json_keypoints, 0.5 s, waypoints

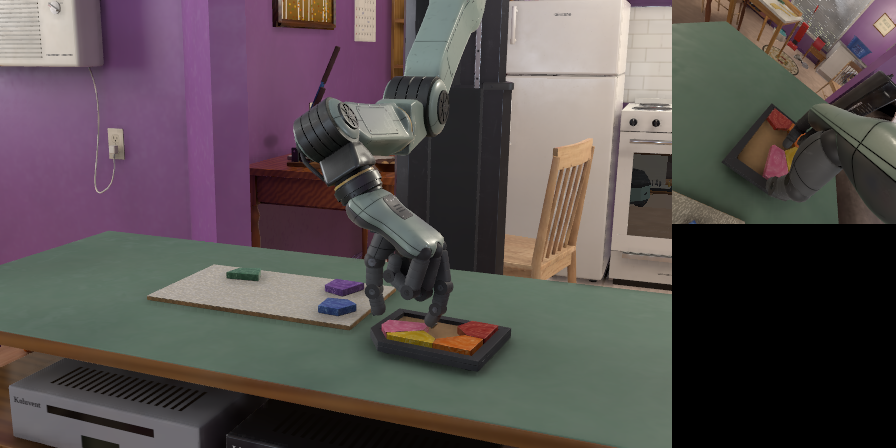R 698 -169 47, -1 -6 -100, 45 89 -6, 37, tips 20 18 149, 20 95 150, 8 54 76, -14 51 67. Base. Camera 1691 -251 389, -98 -1 -22, -1 100 0
{"arm": {"points": [699.0, -162.0, 167.0, 684.8, -194.1, 48.8, 710.3, -143.4, 45.6], "thumb": [19.6, 18.4, 148.9], "index": [19.6, 94.9, 150.0], "middle": [8.2, 53.7, 75.9], "ring": [-13.6, 51.5, 67.3]}, "base": [0.0, 0.0, 0.000]}

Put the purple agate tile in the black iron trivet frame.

{"arm": {"points": [619.1, -201.1, 189.8, 603.5, -229.0, 70.1, 634.9, -175.6, 69.6], "thumb": [20.0, 14.1, 148.8], "index": [19.6, 98.2, 150.0], "middle": [8.2, 52.1, 89.1], "ring": [-13.6, 48.5, 79.2]}}
